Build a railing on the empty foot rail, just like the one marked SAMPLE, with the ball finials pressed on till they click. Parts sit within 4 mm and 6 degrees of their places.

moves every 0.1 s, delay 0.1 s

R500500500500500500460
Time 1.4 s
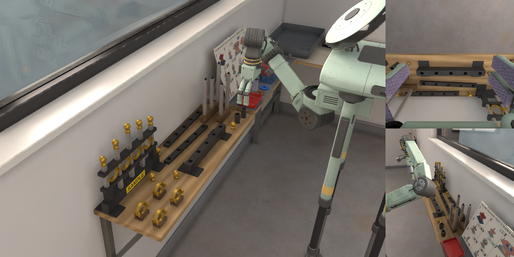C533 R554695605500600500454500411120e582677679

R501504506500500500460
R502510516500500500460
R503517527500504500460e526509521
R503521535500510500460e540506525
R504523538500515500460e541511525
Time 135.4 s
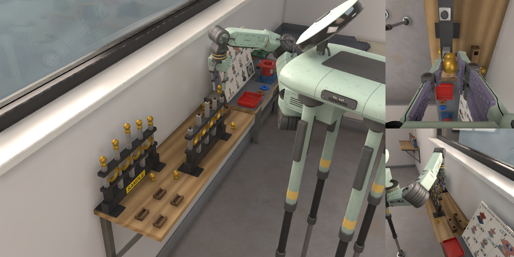C533 R530709657506599513411500546022e603676688

R503500501
R500500500
hold
R500501500
R500505500
R499509500501500500500
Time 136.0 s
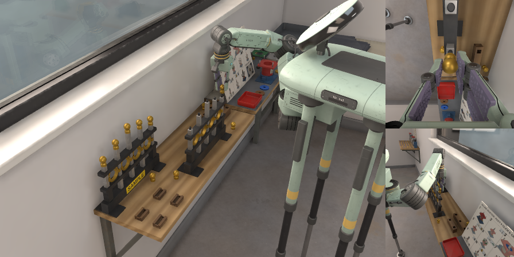C533 R531709657506599512411500546022e604677688

R500512500
R500513500
R500512500
R500510500
R500507500
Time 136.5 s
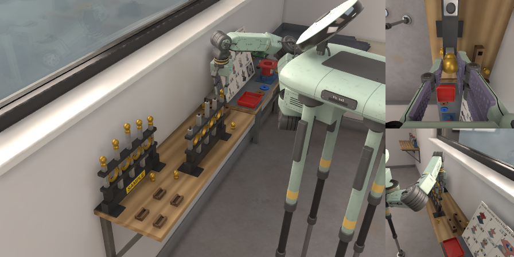C533 R531715657506599513411500546022e604679689

hold
R499502501
R499498501
R500495501
R500492500
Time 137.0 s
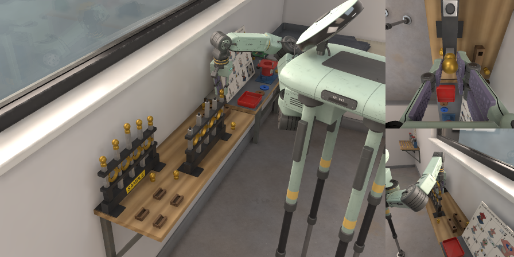C533 R531714657507599513411500546022e604678689

R500494500
R500497500
hold
hold
R500505500
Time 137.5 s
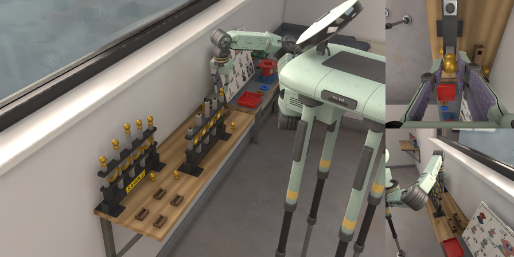C533 R531712657507599513411500546022e604678688

R500509500
R500507500
R500502500500500500518
hold
hold
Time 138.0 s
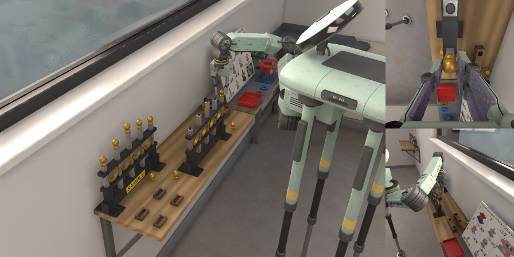C533 R531715657507599513411500546026e604679689

hold
hold
hold
R500498500
R500491501
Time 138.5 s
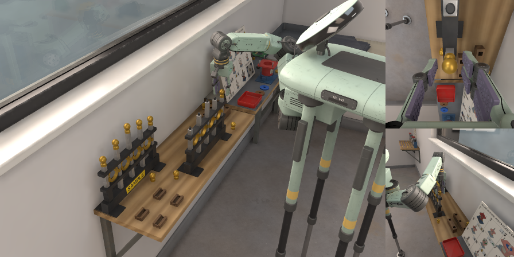C533 R531715657507599513411500546040e604679689

R500482502
R500479507
R500482512
R500487515500496500500
R499493515500490500500
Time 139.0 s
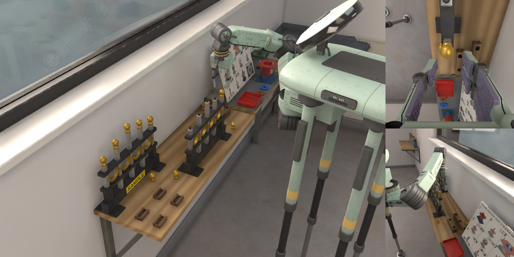C533 R531706662506599513410500544040e604677688

R498500518500485500500
R496506520501483500500e503512506
R495511522501481500500e507507503
R494514522500481500505e511504501
R493518523500481500500e513501499
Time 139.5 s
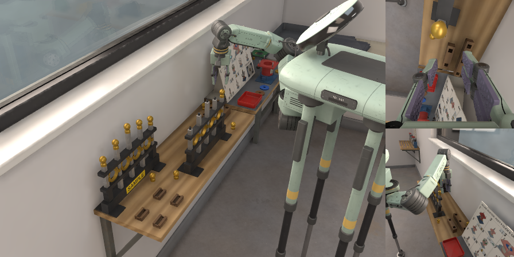C533 R528709672502599514401500514041e607682690

R493520524500481500500e511505501
R492521523500481500500e506514506
R492523524500481500500e503521509
R492524524501481500500e507511504
R493523523501481501500e508508502
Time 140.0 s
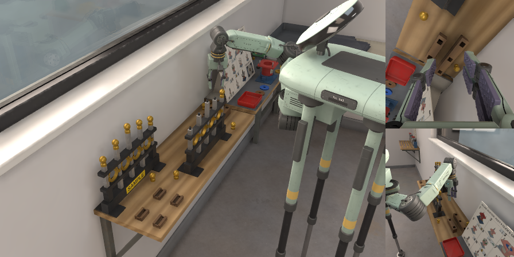C533 R524721685498599514402501480045e610687693

R493522523500481501500e506515505
R492524524500481500500e502521507
R492525524500481500500
R492525523501481500500
R492524523501482501500
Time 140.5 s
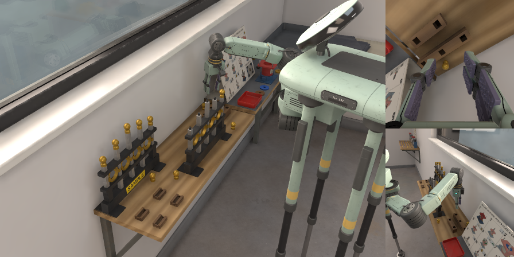C533 R520733697493599512415500447045e611697696

R492525524500481501500
R493525524500481500500
R493525523501481500500
R493525523501481500500
R494525523500482500500
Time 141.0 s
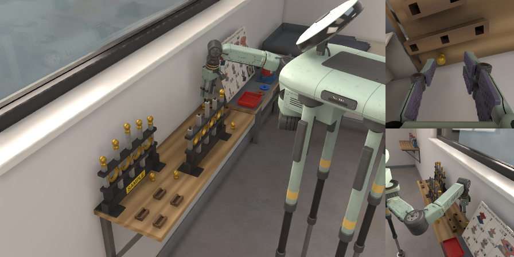C533 R516747709489599509438500421045e610708698

R495523521500483500500
R496521519501486501500
R496517515501492501500
R498514512
R499508506
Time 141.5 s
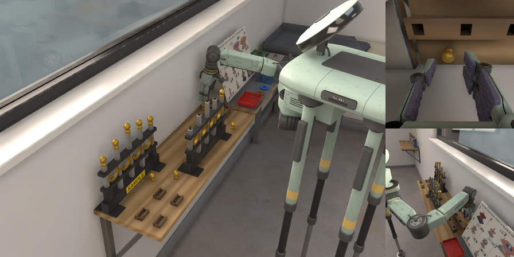C533 R514758719487599506455500411045e609714699

R500503502
hold
hold
R499507500
R498514500500500499500
R497519501
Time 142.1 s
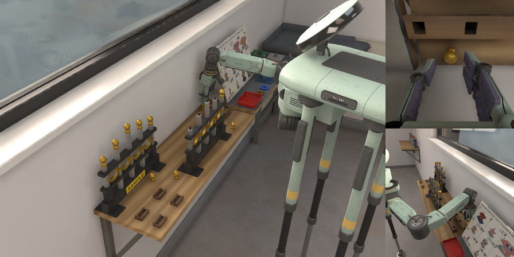C533 R513760719487599507455500411045e608716699

R497517501
R498513501
R499510500
hold
hold
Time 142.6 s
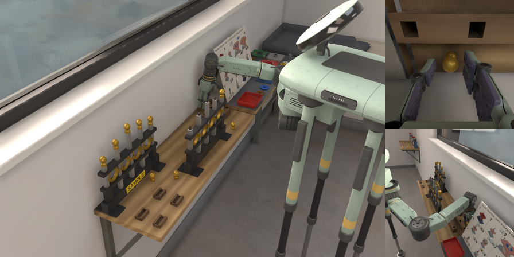C533 R512767719488599506455500411045e608719699

hold
R500500500500500500460
R500500500500500500460
R500500500500500500460
R500500500500500500462
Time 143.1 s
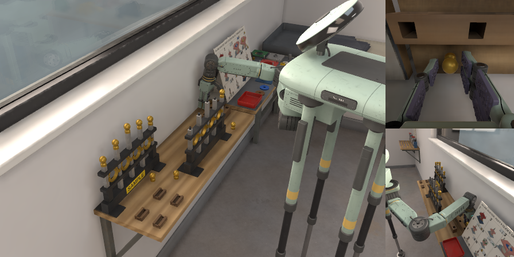C533 R512767719488599507455500411029e608719699

hold
hold
hold
hold
hold
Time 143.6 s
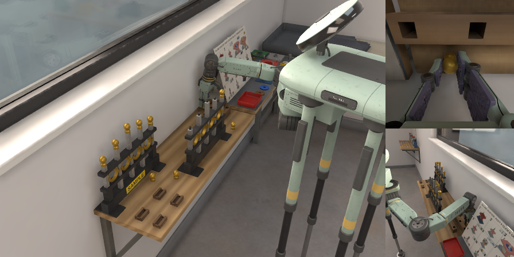C533 R512767719488599507455500411022e608719699

hold
R500491499
R500480497
R500469489
R501465480500501500500
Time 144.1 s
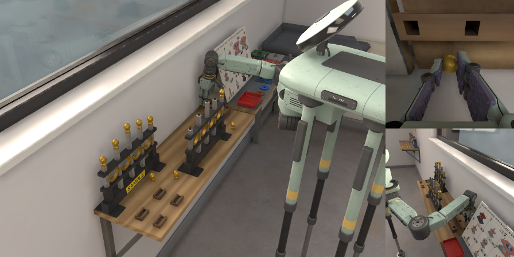C533 R512758716488599507455500411022e608715699

R501462472500506500500
R502463468499512500500
R501462464499517500500
R502461460499519500500
R502462458499519500500e497460491
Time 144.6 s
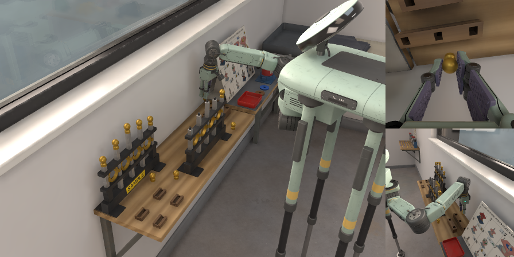C533 R513740700489599509436500423022e608702697

R502462457499519499500e496455488
R503462457499520499500
R502462456499520500500e489472490
R502462457500519500500e487475490
R503463458500519500500
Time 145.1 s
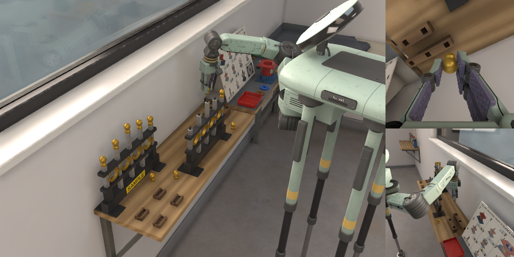C533 R515718676493599513412500452022e604684691

R503464456499519500500
R504467455499519500500e486472485
R506472452499520500500e485476486
R509479453499520499500e483486491
R510486457499517499500e486489492
